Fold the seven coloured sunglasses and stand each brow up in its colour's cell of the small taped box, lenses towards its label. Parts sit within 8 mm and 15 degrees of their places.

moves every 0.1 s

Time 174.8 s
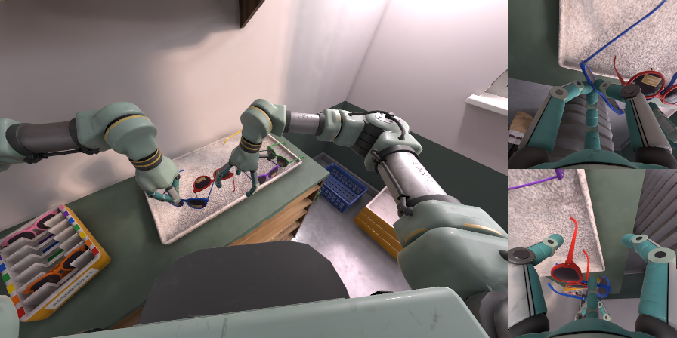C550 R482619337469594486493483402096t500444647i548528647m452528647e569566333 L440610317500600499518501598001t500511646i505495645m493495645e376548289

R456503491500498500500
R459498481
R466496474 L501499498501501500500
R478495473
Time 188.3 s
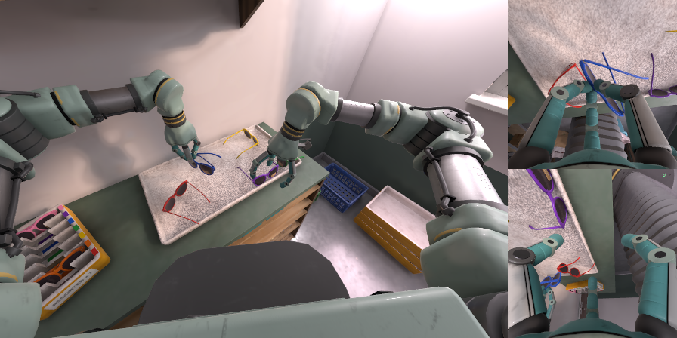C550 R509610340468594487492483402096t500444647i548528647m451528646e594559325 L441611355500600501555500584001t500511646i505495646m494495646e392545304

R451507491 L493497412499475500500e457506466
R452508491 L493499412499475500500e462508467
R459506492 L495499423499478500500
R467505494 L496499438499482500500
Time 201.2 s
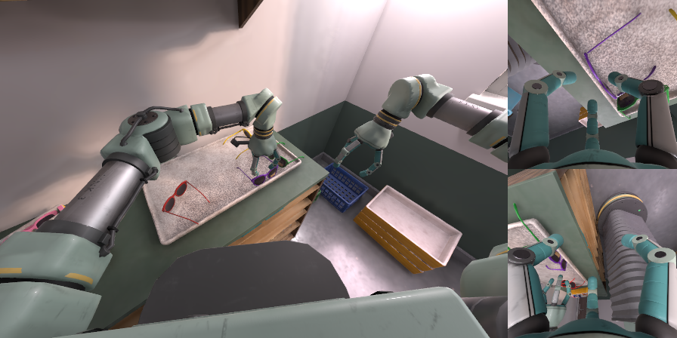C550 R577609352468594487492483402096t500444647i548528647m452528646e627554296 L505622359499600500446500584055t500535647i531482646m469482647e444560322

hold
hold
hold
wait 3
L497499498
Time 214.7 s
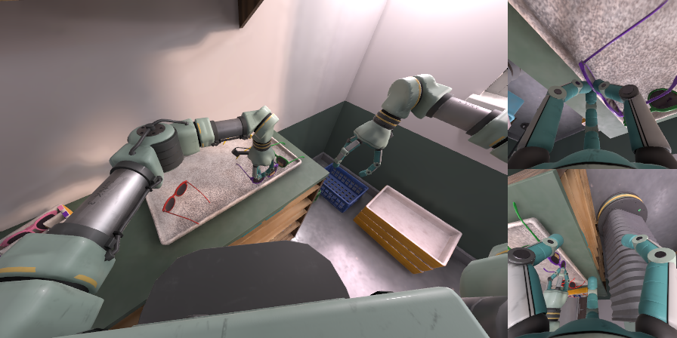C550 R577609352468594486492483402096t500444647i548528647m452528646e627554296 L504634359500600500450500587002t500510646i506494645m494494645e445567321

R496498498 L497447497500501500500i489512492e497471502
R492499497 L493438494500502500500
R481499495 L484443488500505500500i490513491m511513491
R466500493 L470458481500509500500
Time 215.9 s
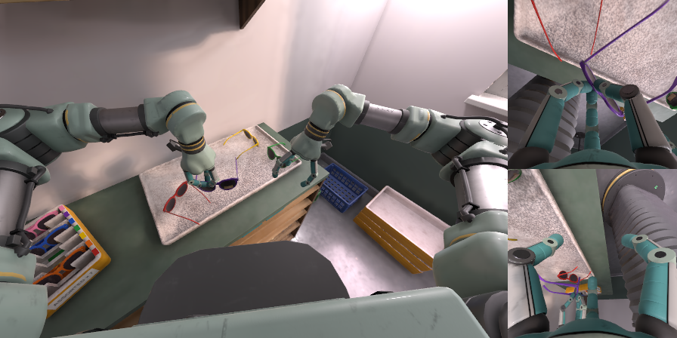C550 R524613342469594486492483402096t500444647i548528647m452528646e607560316 L458611329500600501498499600002t500511647i506495645m494495645e395550307

R413503485 L434499457499520501500
R415503485 L445500464499517501500
R424503487 L460499474499512501500t500482490i493513493m508513493
R438502489 L476499483499507500500
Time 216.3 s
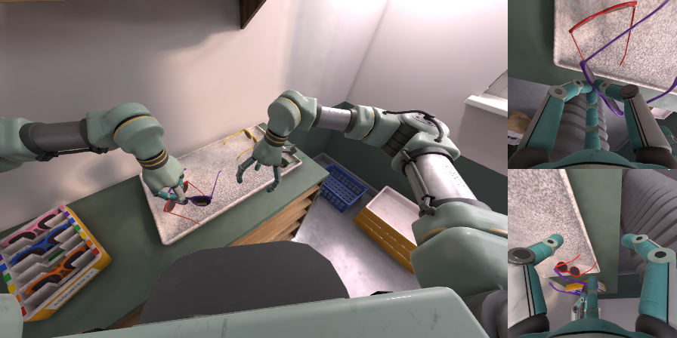C550 R497614338469594486492483402096t500444647i548528647m452528646e587563328 L441611318500600500516500599002t500511647i506495645m494495645e378549292

R456501492 L488499491500504500500
R474500495
R487500497 Li494513493m507513493
L502498499
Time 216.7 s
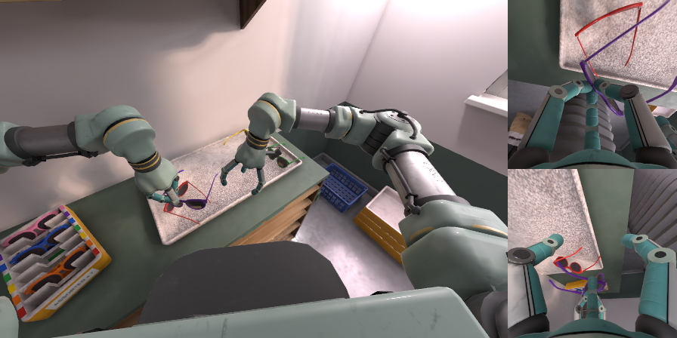C550 R488614336469594486491483402096t500444647i548528647m452528646e576564332 L439611317500600500518500598002t500511647i506496645m494495645e375549288

hold
Lt500482489i495514493m506514493
hold
hold
hold
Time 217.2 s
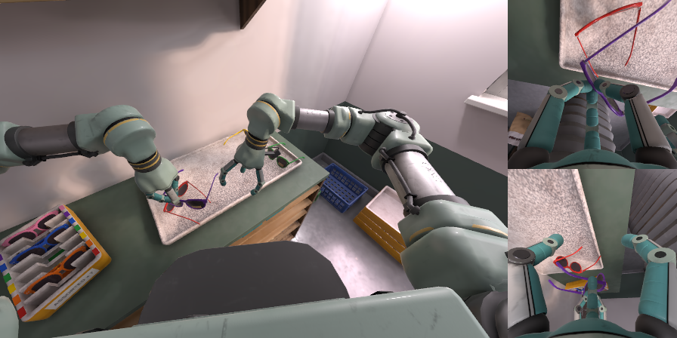C550 R487614336469594486491483402096t500444647i548528647m452528646e575564332 L439611317500600500518500598002t500511647i507496645m494496645e375549288

hold
R503499499 L503499499
hold
R503499499
hold
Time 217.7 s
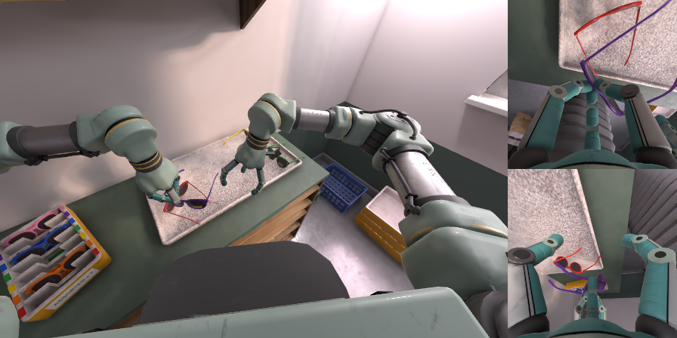C550 R488615336469594487491483402096t500444647i548528647m452528646e576564331 L440611317500600500518500598002t500511647i507496645m494496645e376549289

L501498499
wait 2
R496505498
R489511498
R477515499
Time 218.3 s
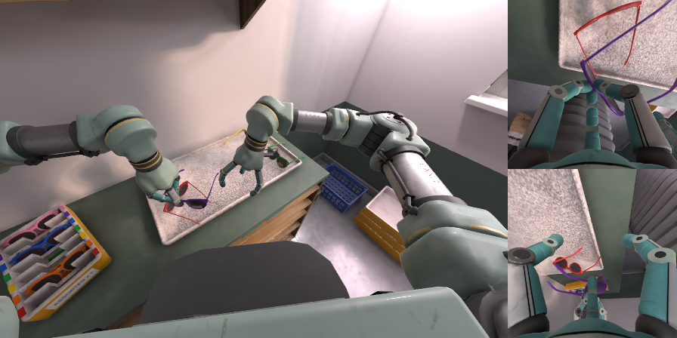C550 R486617336469594486492483402096t500444647i548528647m452528646e574565332 L440611317500600500518500598002t500511647i507496645m494496645e376549289

R468514500500499500500
R460509497 Lt500480489i495513494m505513493
R457504491
R459500482
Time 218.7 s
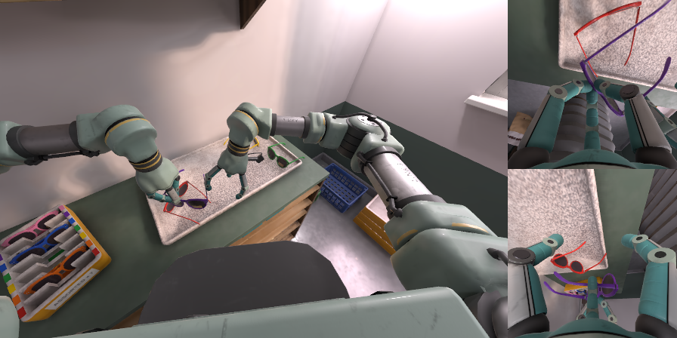C550 R473620335469594486492483402096t500444647i548528647m452528646e563568333 L440611317500600500518500598002t500511647i507496645m494496645e376549288

R465499474
R476498473
R487498477
R495497490
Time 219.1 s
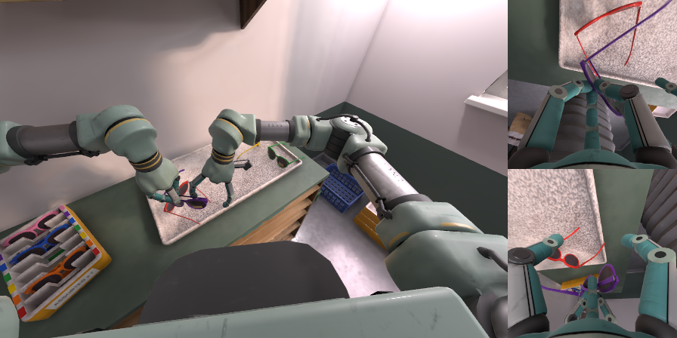C550 R465620327469594486492483402096t500444647i548528647m452528646e554569334 L440611317500600500518500598002t500511647i507496645m494495645e376549289

R499496504
R497490523
R492483538
R475480543
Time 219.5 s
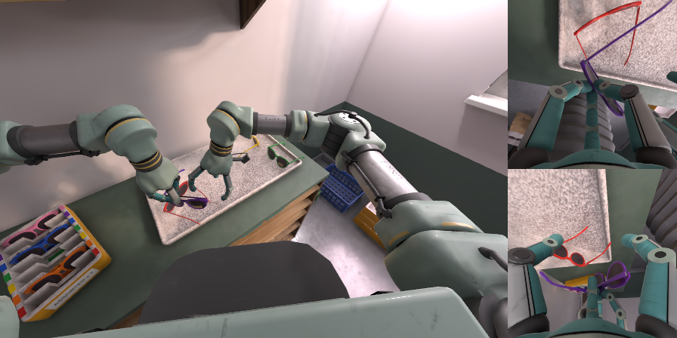C550 R464618333469594486492483402096t500444647i548528647m452528646e552567334 L440611317500600500518500598002t500511647i507496645m494495645e376549289

R458481537
R444488525
R441496515
R451507507
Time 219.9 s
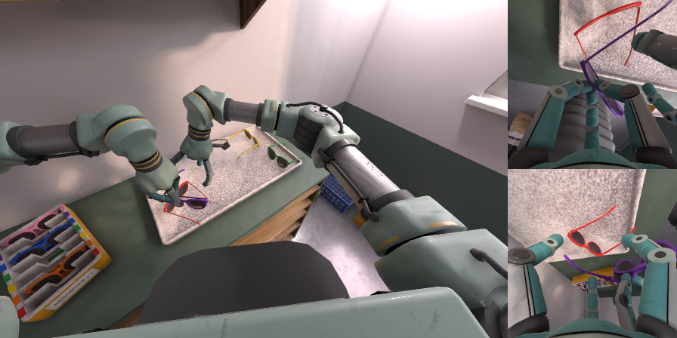C550 R446614343469594485493482402096t500444647i548528647m452528646e534562332 L440611317500600500518500598002t500511647i507496645m494495645e376549288

R467516502
R489519498
R509517495
R530510493
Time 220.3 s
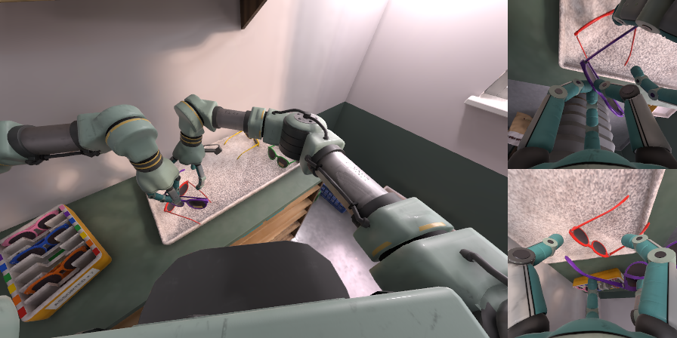C550 R442620343469594486492483402096t500444647i548528647m452528646e527564330 L440611317500600500518500598002t500511647i507496645m494495645e377549289

R544504490
R551499482
R550498473
R540497465
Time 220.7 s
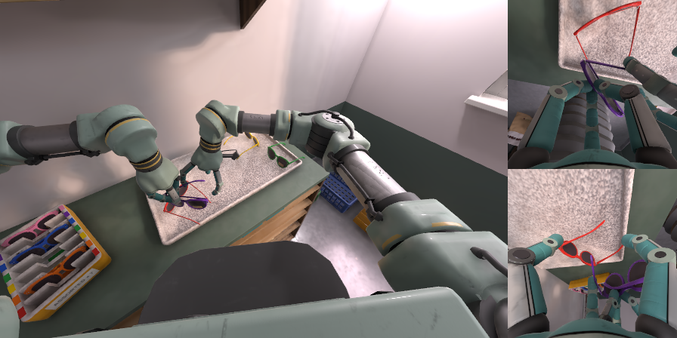C550 R457620337468594487492483402096t500444647i548528647m452528646e543567333 L440611317500600500518500598002t500511647i507496645m494495645e376549289

R527498462
R515498467
R507498476
R503498486
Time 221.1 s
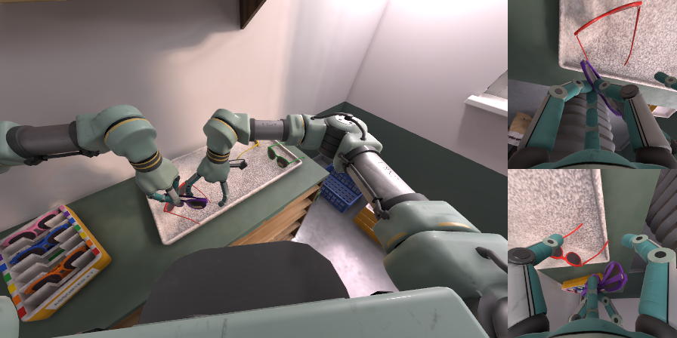C550 R462620328468594486492483402096t500444647i548528647m452528646e551568334 L440611317500600500518500598002t500511647i507496645m494495645e376549289

hold
hold
hold
R502498501
R504497505m500502500
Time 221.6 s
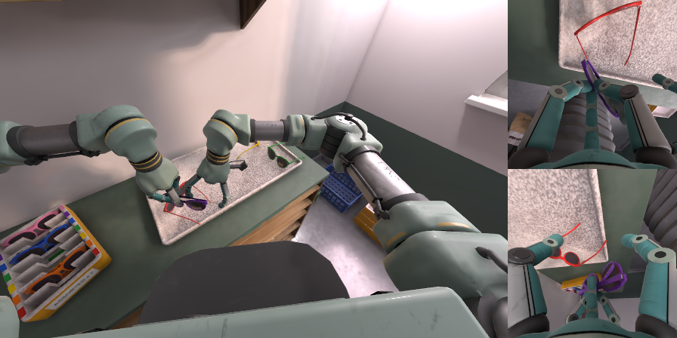C550 R462620327469594486492483402095t500444647i548528647m452527647e551568334 L440611317500600500519500598002t500511647i507496645m494495645e376549289

R508495512 L499499499500499500500
R512493518m500502500 L494499498500498500500
R516492518m500501500 L483500495499495500500
R518493514m499500500 L469501492499491500500
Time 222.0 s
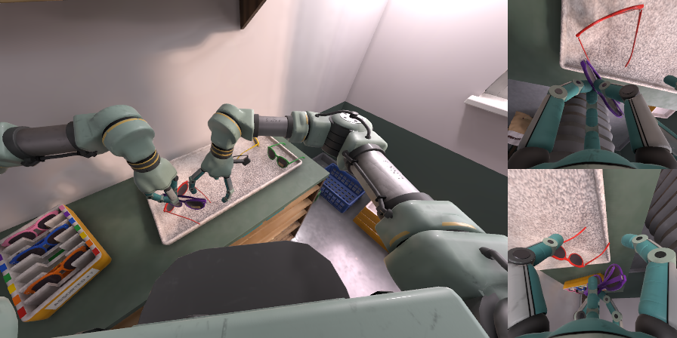C550 R465619332469594486492483402096t500444647i548528647m452529647e553566334 L438611317500600500517500599002t500511647i507496645m494495645e374549287

R520494508m500499500 L450503488498486499500
R521494504 L434504485498481499500
R523494501 L422505483498478499500
R525494501 L416506481498477499500
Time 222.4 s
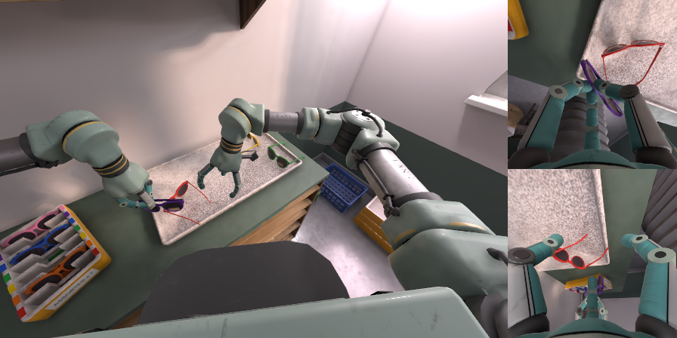C550 R471617335469594486492483402096t500444647i548528647m452528647e560565334 L419613312502600498498502600002t500511647i507496645m494495645e363551269

R526494501 L414506481498476499500
R527494502 L414505481497476499500
R527494502 L414505482497476500500
R527494502 L414505482497476500500
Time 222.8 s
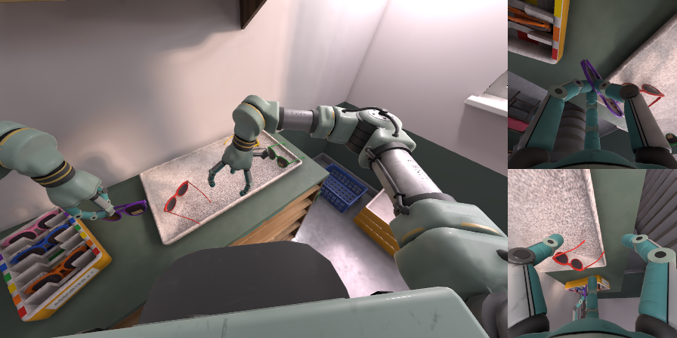C550 R480615336469594486492483402096t500444647i548528647m452528647e568564333 L390615306505600496471505596002t500511647i507496645m494495645e356554246

R526494501 L413506481497476500500
R526494501500501500500 L413506481497476500500
R526495501 L413506481496476501500
R526495501 L413505481496476501500
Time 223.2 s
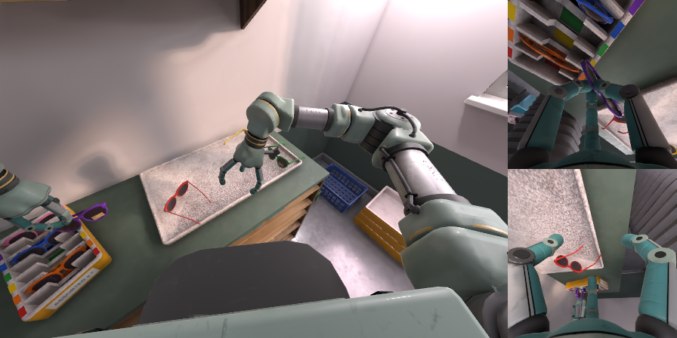C550 R488614337468594487492483402096t500444647i548528647m452528647e576563332 L361618300507600493446509584002t500511647i507496645m494495645e355555233

R526495502 L415505482496477501500
R525495502 L420505483497478501500
R521495501 L432504485497481501500
R517496500 L446502488498485502500
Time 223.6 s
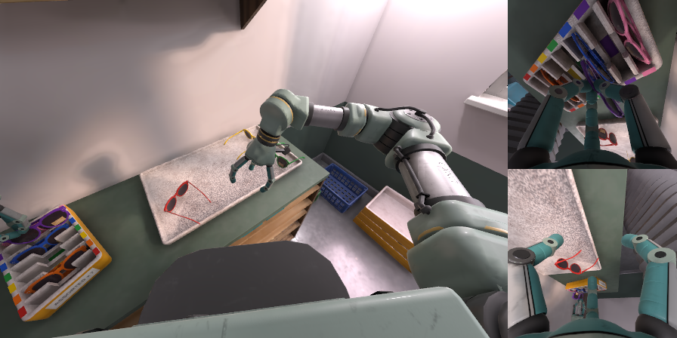C550 R496613338468594486492483402096t500444647i548528647m452528647e583562330 L334620294509599491427513567002t500511647i507496645m494495645e355556233

R511497500 L465500493499490502500
R507497499 L481499496499494502500
R504498499 L493499498
hold
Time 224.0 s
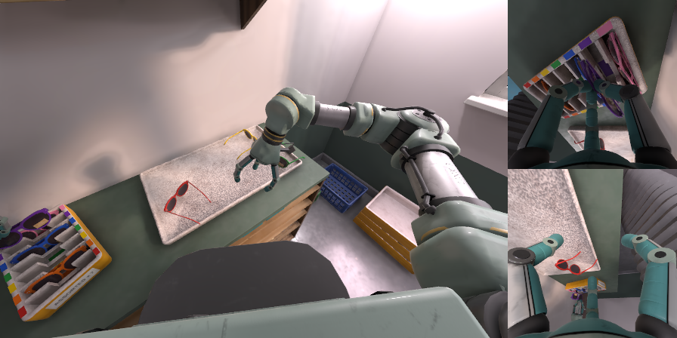C550 R499612338469594486491483402096t500444647i548528647m452528647e586561329 L324621292509599490420513559002t500511647i507496645m494495645e355556236

hold
hold
L501499499
L500502499501501500500
L500508499
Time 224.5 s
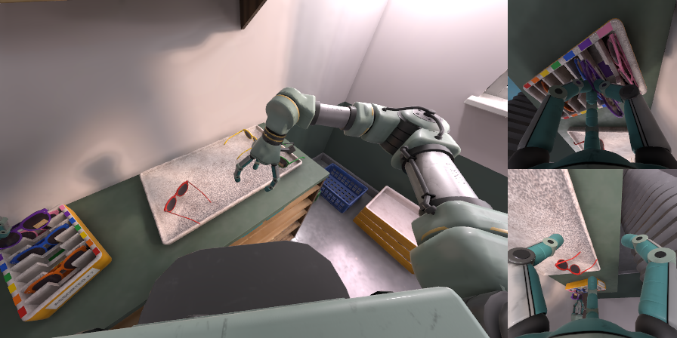C550 R499612338469594486492483402096t500444647i548528647m452528647e586561329 L324621292509599490420513559002t500511647i507496645m494495645e355556236

L500516499
L501524499500501501500
L501529499
L501529499
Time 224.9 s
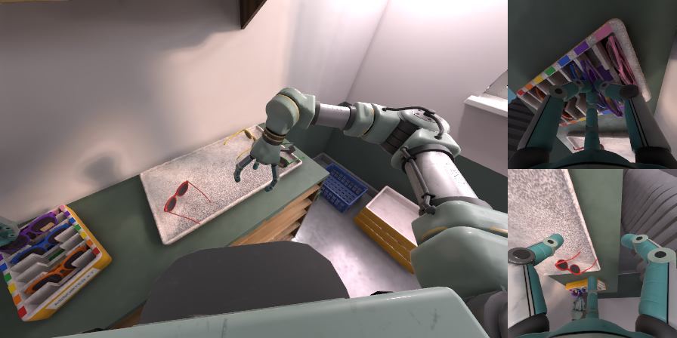C550 R499612338469594486491483402096t500444647i548528647m452528647e586561329 L324628292508599490421512560002t500511647i507496645m494495645e355558237

L501525499t500485491i496510495m506507495
L501517499t500495498i499503499m501504499
L502509499t500501500i501500500m499500500
L502503499t500502500i502499500m498499500
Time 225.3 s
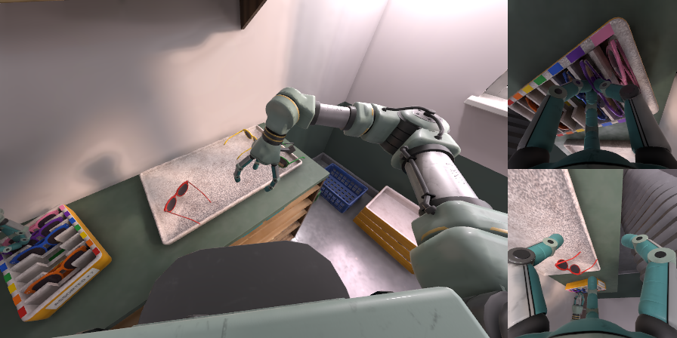C550 R499612338469594486492483402096t500444647i548528647m452528647e586561329 L324636292508599490421512560004t500512647i507495645m493495646e355559239

Lt500503500i503499500m497499500
Lt500504500i504498500m496498500
Lt500507500i507497501m492497501
Li506497501m493497501
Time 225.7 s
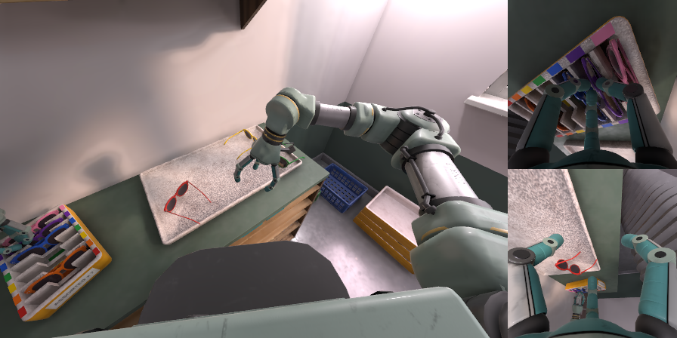C550 R499612338469594486492483402096t500444647i548528647m452528647e586561329 L324636292508599490421512560010t500516647i510494645m490493645e355560239

Lt500503499i505497501
Lt500501500
L501497499
L501494499i501500500m499500500
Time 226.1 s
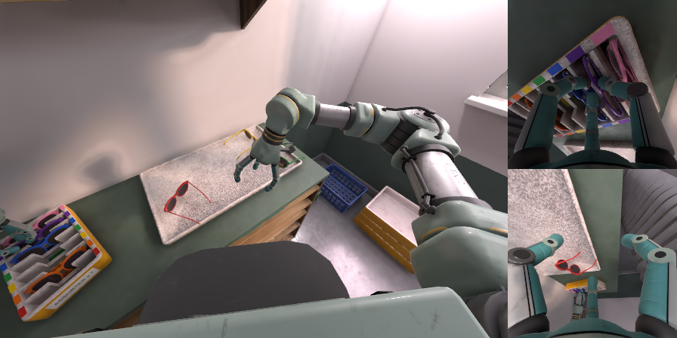C550 R499612338469594486491483402096t500444647i548528647m452528647e586561329 L324636292508599490421512560022t500519647i516490646m484490646e355560239

L501488500t500506500i505497500m495497500
L503476501500502500500t500514500i512493500m488493500
L508466502500505499500t500515500i514492500m486492500
L517462507500512499500
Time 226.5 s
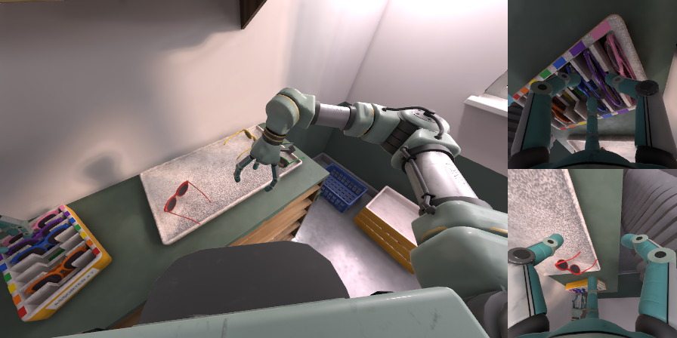C550 R499612338469594486492483402096t500444647i548528647m452528647e586561329 L324630292508599490422512562043t500531647i525485646m475485646e355558238

L529467513500521499500
L543477521499534499500
L555488528499544498500
L563495533499551498500
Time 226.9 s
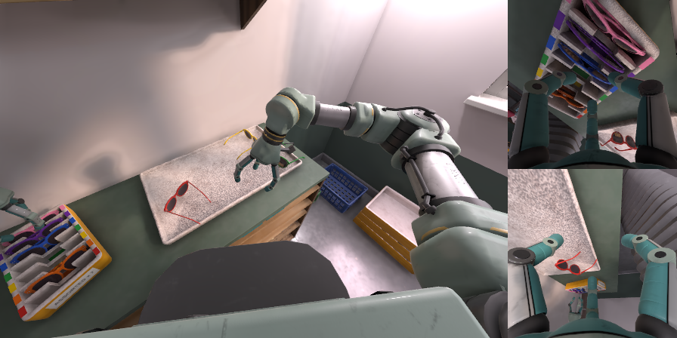C550 R499612338469594486492483402096t500444647i548528647m452528647e586561329 L338622300505599487452513587055t500535647i531482646m470482646e355556239

L568498535500554497500
L570498535500555497500
L571498535500556496500
L571499535501556496500
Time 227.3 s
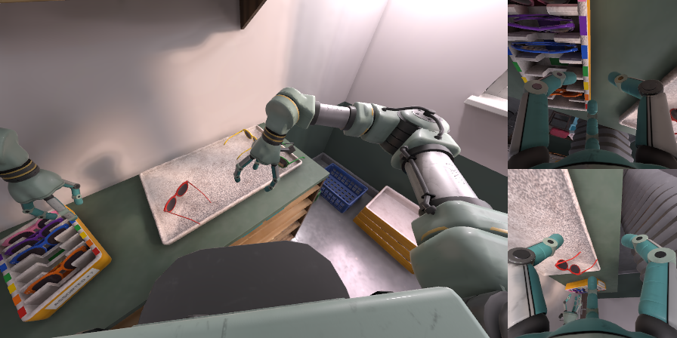C550 R499612338469594486491483402096t500444647i548528647m452528647e586561329 L360622312499599486514514598055t500535647i531482646m469482646e357556248

Re498499501 L570499535501556496500e513495546
L570499535501556496500
L570498535502556496500
L570498535502556495500
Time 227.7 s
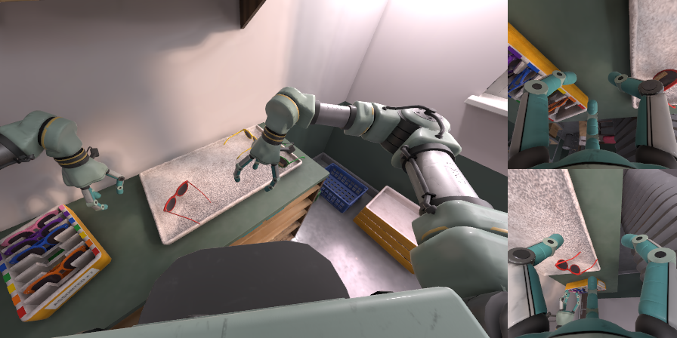C550 R499612338469594486491483402096t500444647i548528647m452528647e585561329 L383622325495599489570511570055t500535647i531482646m469482646e361554263

L570499535502556495500
L569499535502556495500
L569499534503555495500
L568498534503554494500
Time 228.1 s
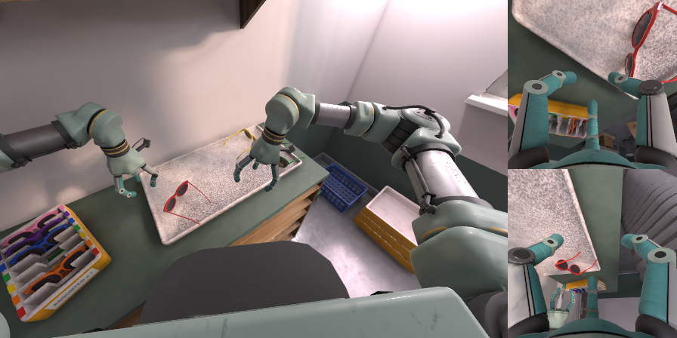C550 R498612338469594486491483402096t500444647i548528647m452528647e585561329 L405622337495600495599506514055t500535647i531482646m469482646e369553279

L564499531503551494500
L554498527503544495500
L542499521503534496500
L528499513502522497500
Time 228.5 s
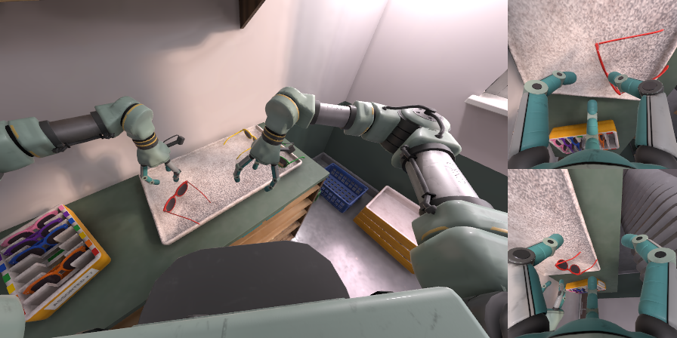C550 R498612338469594486492483402096t500444647i548528647m452528647e585561329 L422622346499600499594501466055t500535647i531482646m469482646e378553291

L516499507502512498500
L507498502501506499500
hold
hold
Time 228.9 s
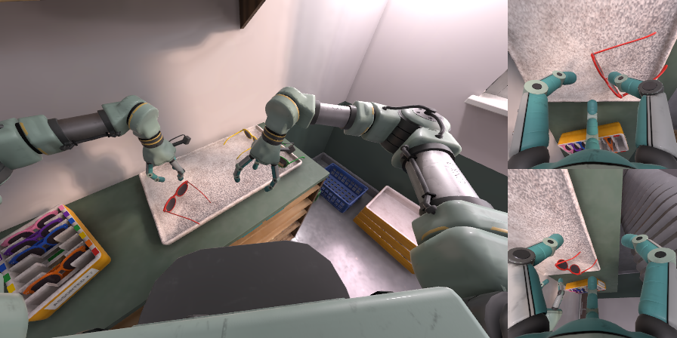C550 R498612338469594486492483402096t500444647i548528647m452528647e585561329 L425622348500600500591500459055t500535647i531482646m469482646e380553294

hold
L501499498t500499500
L502502495t500490500i493505500m508505500
L503506492500499500500t500488500i490506500m510506500
L504515490t500488500i490506500m510506500
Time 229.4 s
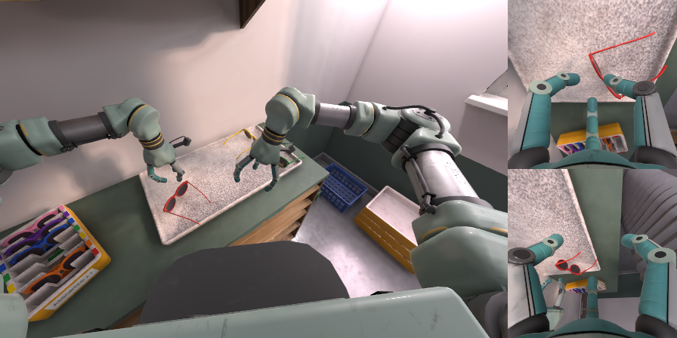C550 R498612338469594486492483402096t500444647i548528647m452528647e585561329 L425623346500600500591500459038t500526647i524486647m476486647e380553293

L505524490t500494500i496502500m504503500
L504532492t500494500i496502500m504503500
L502533495t500495500i496502500m504502500
L501527497t500494500m504502500
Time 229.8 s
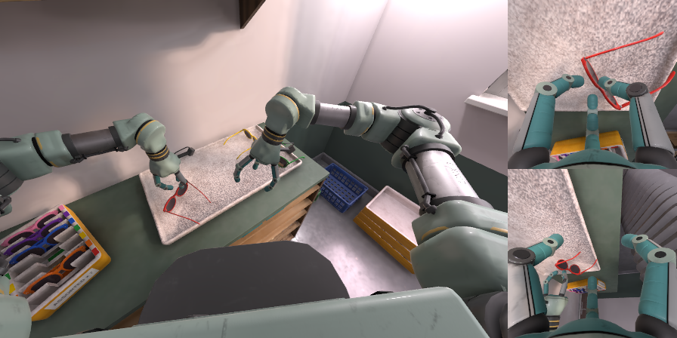C550 R498612338469594486492483402096t500444647i548528647m452528647e585561329 L426633345500600500591500460026t500518647i519489647m481489647e380559293

L500517499t500494500i496502500m505502500
Lt500494500i496502500m504502500
L501502499t500494500i496502500m504503500
Lt500494500i496503500m504503500
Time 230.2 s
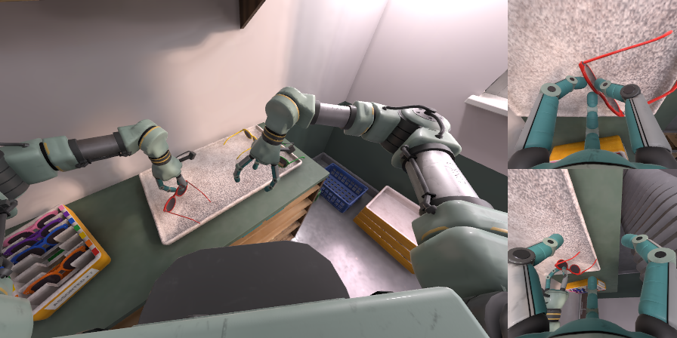C550 R498612338469594486492483402096t500444647i548528647m452528647e585561329 L426637345500600500592500460014t500511647i515491647m486492647e380561293

Lt500494500i496503500m504503500
Lt500499500i496503500m501500500
Lt500494496i493504496m507504496
Lt500488493i487508492m514509492
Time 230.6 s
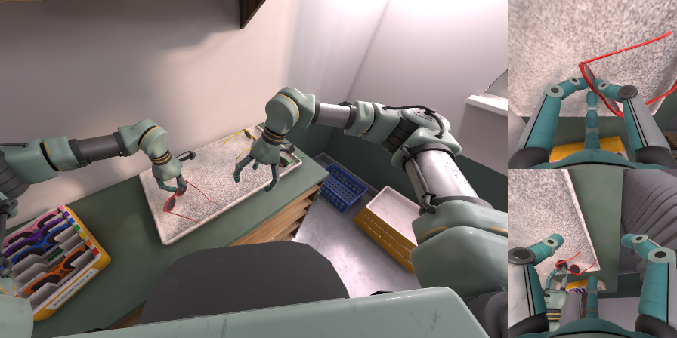C550 R498612338469594486492483402096t500444647i548528647m452528647e585561329 L426637345500600500592500460009t500510647i512492646m489492646e380561294

Lt500483490i482511488m518512488
L501496498i486511490
L501491498t500484491i491511493m511512491
L501479499
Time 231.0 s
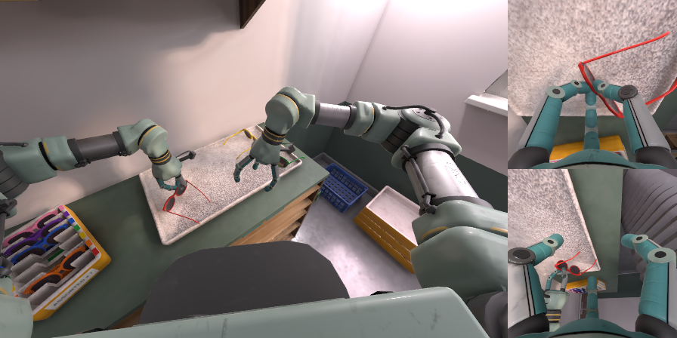C550 R498612338469594486492483402096t500444647i548528647m452528647e585561329 L426636344500600500591500460003t500509646i506493644m493493644e380561293

L500462499
L501447498500498500500i493512493m510513491
R500499499 L501438496500495500500
R498499498 L504443492500488500500m509514492
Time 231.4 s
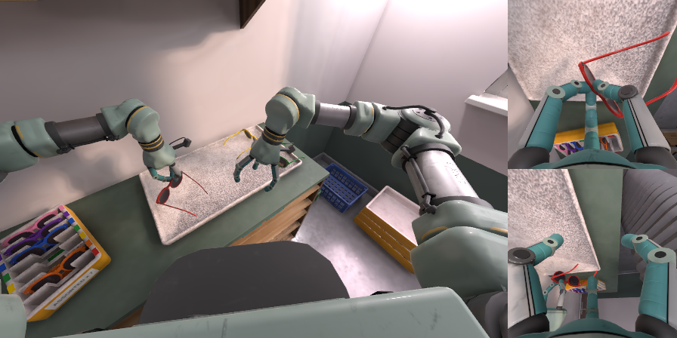C550 R498612338469594486492483402096t500444647i548528647m452528647e585561329 L426619344500600500593500462003t500509646i506493644m493493644e379553292

R496500498 L507457487500478500500i494512494
R493501498 L510474481499466500500
R491501498 L512488475499455500500
R490501497 L513495471500447500500i495513494m508514492
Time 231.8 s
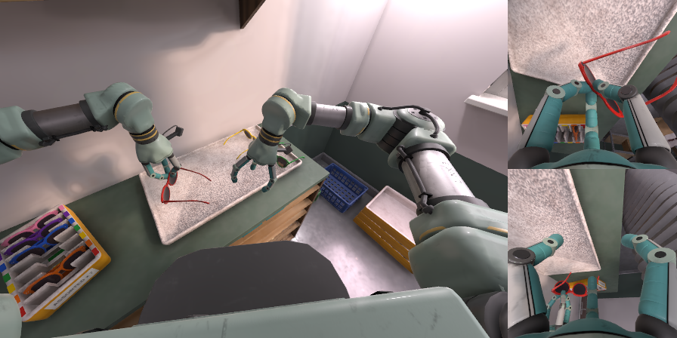C550 R496612337468594486492483402096t500444647i548528647m452528647e583561329 L429611339500600500600500493003t500509647i506493644m493493645e378548291

R489501497 L514499468500442500500
R489502497 L515499467500440500500
R489502497 L516499466499440500500t500483490i496513495m507515492
R489502497 L516499467499440500500
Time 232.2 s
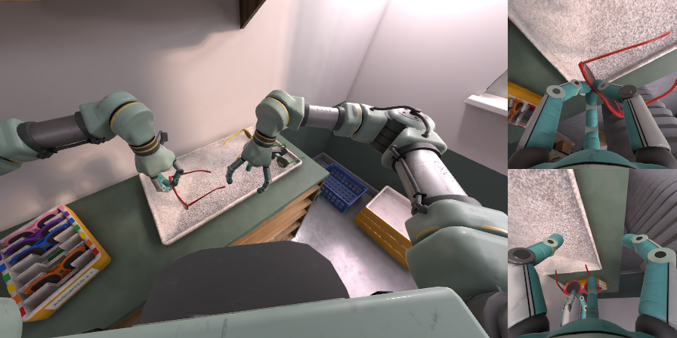C550 R493613337469594486492483402096t500444647i548528647m452528647e580562331 L434611329501600500583499556003t500509647i507494644m493494645e376552289

R489502497 L515499468499442501500
R491501497 L514499471500447501500e502518502
R492501497 L512498476500456501500i497513495m506515493
R495500498 L509498482500468500500
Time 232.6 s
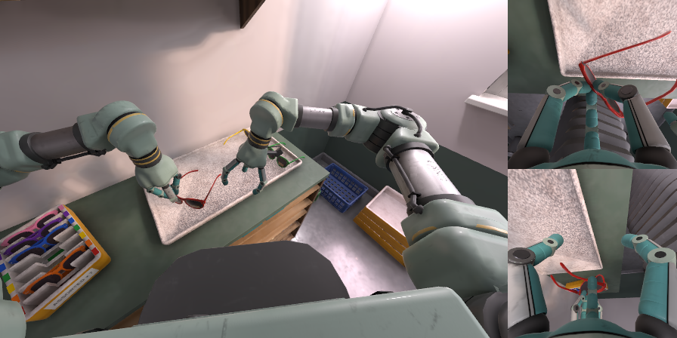C550 R489614336469594486492483402096t500444647i548528647m452528647e577562331 L439611319500600500531500595003t500510647i507494644m493494645e376557289

R497499498 L506498489500480500500
R499499499 L503499494500489500500t500482489i498513496
L502499497
hold
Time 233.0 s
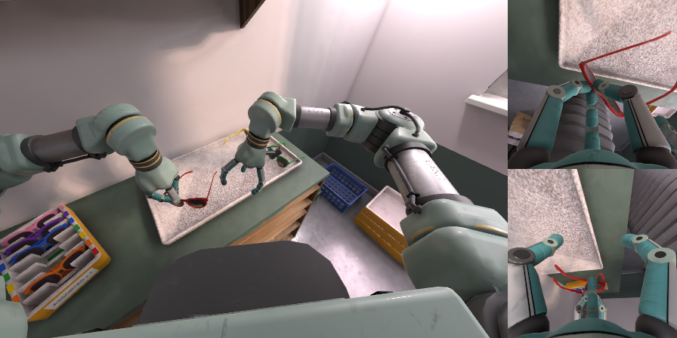C550 R488614336469594486491483402096t500444647i548528647m452528647e576562332 L440611317500600500518500598003t500510647i507494644m493494645e376559289

hold
hold
R495505499
R487511500
R476514501500499500500
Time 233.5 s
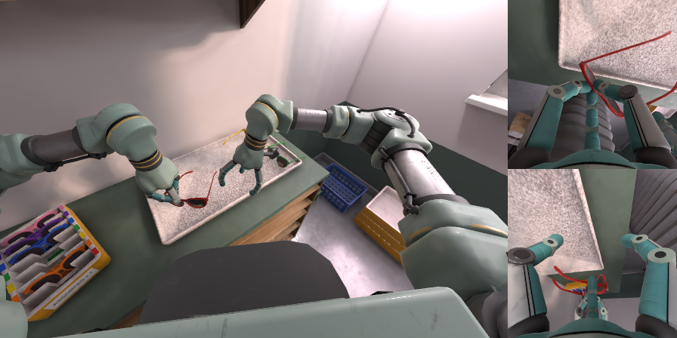C550 R487615336469594486492483402096t500444647i548528647m452528647e574563332 L440611317500600500518500598003t500510647i507494644m493494645e376559289

R466513502500498500500
R459508498
R456503491501498500500
R460499481 Lt499481488i499513495m505514493
